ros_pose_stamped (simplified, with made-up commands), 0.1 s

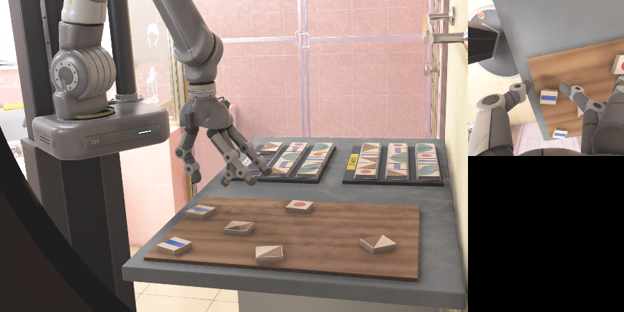R 355 150 76, 2 1 -100, 91 42 2, 53, tips 0 -39 176, 30 125 157, 0 37 178, -30 121 160. Base. Camera 1471 -527 472, -80 53 -26, 57 82 -6
pose: {position: {x: 0.3554, y: 0.1496, z: 0.0762}, orientation: {x: 0.538, y: 0.843, z: 0.011, w: 0.004}}
gripper: {position: 0.0530}
thumb: {thumb_x: 0.0000, thumb_y: -0.0392, thumb_z: 0.1761}
index: {index_x: 0.0303, index_y: 0.1250, index_z: 0.1566}
middle: {middle_x: 0.0000, middle_y: 0.0370, middle_z: 0.1779}
ring: {ring_x: -0.0303, ring_y: 0.1210, ring_z: 0.1603}
base: {forward: 0.0000, left: 0.0000, turn_left: 0.000}

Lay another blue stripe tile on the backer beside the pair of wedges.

pose: {position: {x: 0.3819, y: 0.1121, z: 0.0690}, orientation: {x: 0.550, y: 0.835, z: 0.009, w: 0.008}}
gripper: {position: 0.0527}
thumb: {thumb_x: 0.0000, thumb_y: -0.0388, thumb_z: 0.1760}
index: {index_x: 0.0303, index_y: 0.1247, index_z: 0.1570}
middle: {middle_x: 0.0000, middle_y: 0.0371, middle_z: 0.1778}
ring: {ring_x: -0.0303, ring_y: 0.1243, ring_z: 0.1570}
